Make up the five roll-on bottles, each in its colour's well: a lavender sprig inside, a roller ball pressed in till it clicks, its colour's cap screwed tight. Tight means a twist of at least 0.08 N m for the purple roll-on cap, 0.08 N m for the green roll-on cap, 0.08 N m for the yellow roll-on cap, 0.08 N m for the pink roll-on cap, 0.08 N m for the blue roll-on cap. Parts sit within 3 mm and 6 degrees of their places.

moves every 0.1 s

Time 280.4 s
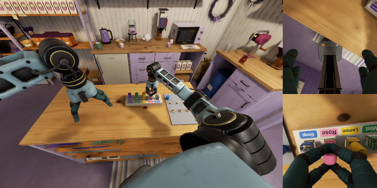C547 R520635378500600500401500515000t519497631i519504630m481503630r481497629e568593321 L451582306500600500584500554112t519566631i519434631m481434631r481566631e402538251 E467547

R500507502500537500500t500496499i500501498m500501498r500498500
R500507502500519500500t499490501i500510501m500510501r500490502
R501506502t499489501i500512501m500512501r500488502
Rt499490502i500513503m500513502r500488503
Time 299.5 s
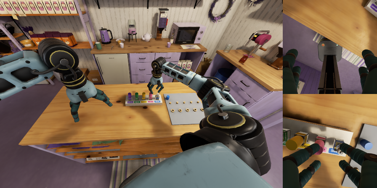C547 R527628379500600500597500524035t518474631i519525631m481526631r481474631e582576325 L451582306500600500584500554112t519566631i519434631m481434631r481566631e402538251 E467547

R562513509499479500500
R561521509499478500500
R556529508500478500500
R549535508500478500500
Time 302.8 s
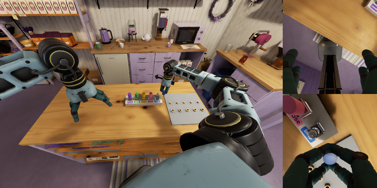C547 R545630380501600500546499589000t519498630i519505630m481503630r481497630e590571320 L451582306500600500584500554112t519566631i519434631m481434631r481566631e402538251 E467547

R463476496499479500500m500486492
R472491497499480500500
R483501499500485500500
hold
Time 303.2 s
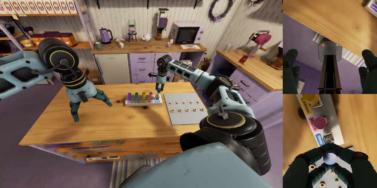C547 R535624379501600500528500596000t519498630i519505630m481503630r481497630e585572323 L451582306500600500584500554112t519566631i519434631m481434631r481566631e402538251 E467547

R497503501
R499502501499499501500
hold
hold
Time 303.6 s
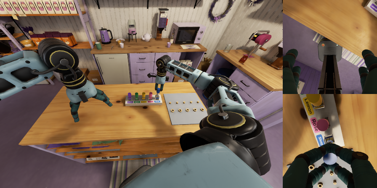C547 R534625378500600500523500597000t519498630i519505630m481503630r481497630e585572323 L451582306500600500584500554112t519566631i519434631m481434631r481566631e402538251 E467547

hold
R501502502500488500500
R501502502500477500500
R501502502500467500500
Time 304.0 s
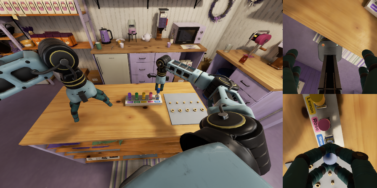C547 R534624378500600500514500599000t519498630i519505630m481503630r481497630e585572323 L451582306500600500584500554112t519566631i519434631m481434631r481566631e402538251 E467547

R500503502500464500500
R500506502500465500500
R500510502500468500500
R501514502500471500500
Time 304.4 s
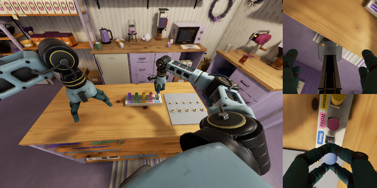C547 R534625378500600500476500597000t519498630i519505630m481503630r481497630e585572323 L451582306500600500584500554112t519566631i519434631m481434631r481566631e402538251 E467547

R501517502500472500500
R501518502500474500500
R501519502500477501500
R500518501500484501500
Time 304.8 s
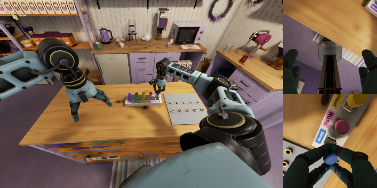C547 R534630378500600500449500586000t519498630i519505630m481503630r481497630e585573323 L451582306500600500584500554112t519566631i519434631m481434631r481566631e402538251 E467547

R500517501
R500512501500496500500
hold
R500504502
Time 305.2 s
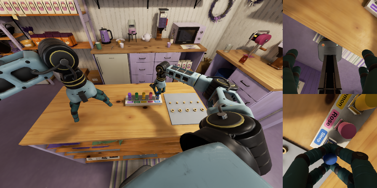C547 R534634378500600500443500582000t519498630i519505630m481503630r481497630e585574323 L451582306500600500584500554112t519566631i519434631m481434631r481566631e402538251 E467547

hold
hold
hold
hold
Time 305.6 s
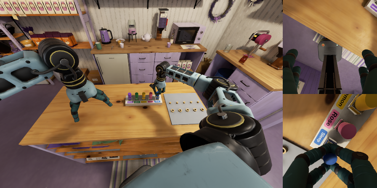C547 R534634378500600500443500582000t519498630i519505630m481503630r481497630e585574323 L451582306500600500584500554112t519566631i519434631m481434631r481566631e402538251 E467547

hold
hold
hold
R500503502500523500500t499510495i500484492m500483491r500516491
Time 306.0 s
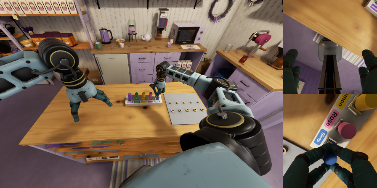C547 R534634378500600500443500582000t519498630i519505630m481503630r481497630e585574323 L451582306500600500584500554112t519566631i519434631m481434631r481566631e402538251 E467547

R500503502500546500500i500484491m500483490r500517490
R500503502500566500500
R500504502500574500500
R501504502500577500500
